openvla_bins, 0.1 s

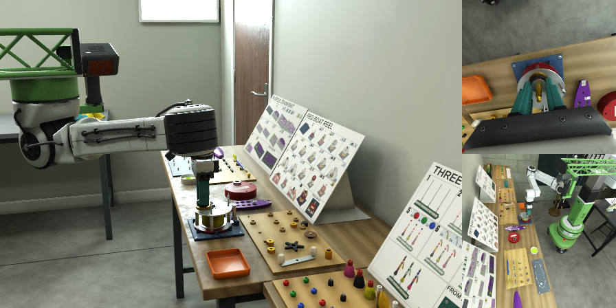R -81 126 1263, 1 96 28, -23 -27 94, 29. Base. Camera 564, -1 -96 -27

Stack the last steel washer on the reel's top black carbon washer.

128 128 128 128 128 128 105 128 128 128
